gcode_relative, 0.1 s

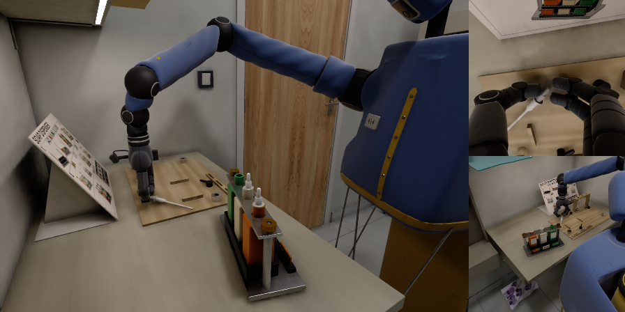R 850 -147 25, -1 -2 -100, 11 -99 1, 13, tips 0 -19 158, 15 17 160, -15 16 160. Base. Camera 701 615 401, -17 -93 -31, -98 18 0

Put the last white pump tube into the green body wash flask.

G91 G1 X-0.1 Y-0.4 Z-3.9 A0.0 B0.0 C0.0 S6.0
M100 (thumb) 0.0 1.4 0.0
M100 (index) 0.0 -1.4 0.0
M100 (middle) 0.0 -1.6 0.0
